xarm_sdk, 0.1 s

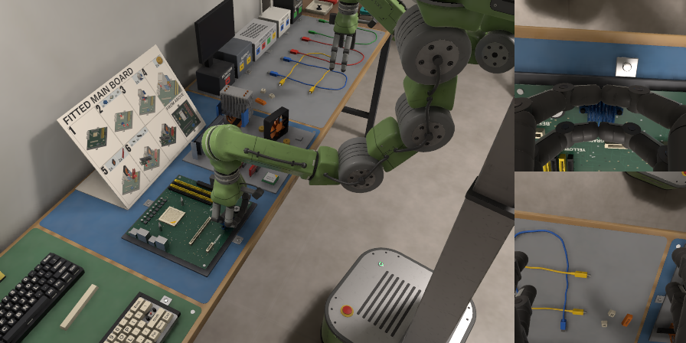R 479 -236 184, 0 0 -100, -34 94 0, 126, tips 18 -74 147, 18 74 147, -18 74 147, -18 -74 147. L 394 414 36, -3 0 -100, -23 97 0, 0, tips 18 7 130, 18 -6 130, -18 -8 130, -18 5 130. Base. Camera -147 958 930, 46 -56 -69, -78 -63 -2
right.set_servo_cartesian([479.2, -236.3, 184.4, -179.9, -0.2, -159.9])
right.set_gripper_position(850)
right.move_thumb(18.4, -73.8, 146.7)
right.move_index(18.4, 73.6, 146.7)
right.move_middle(-18.4, 73.6, 146.7)
right.move_ring(-18.4, -73.6, 146.7)
left.set_servo_cartesian([394.0, 413.6, 35.8, 179.8, -1.8, -166.8])
left.set_gripper_position(0)
left.move_thumb(18.4, 6.7, 130.5)
left.move_index(18.4, -6.3, 130.1)
left.move_middle(-18.4, -7.9, 129.8)
left.move_ring(-18.4, 5.4, 129.9)
base.move(0.0, 0.0, 0.0)

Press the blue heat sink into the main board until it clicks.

right.set_servo_cartesian([479.0, -236.3, 184.2, -179.9, -0.1, -159.9])
left.set_servo_cartesian([393.7, 413.6, 37.9, 179.8, -1.8, -166.8])
left.set_gripper_position(4)
left.move_thumb(18.4, 5.4, 129.7)
left.move_index(18.4, -4.1, 128.7)
left.move_middle(-18.4, -6.3, 129.4)
left.move_ring(-18.4, 4.0, 129.2)
base.move(0.0, 0.1, 0.0)
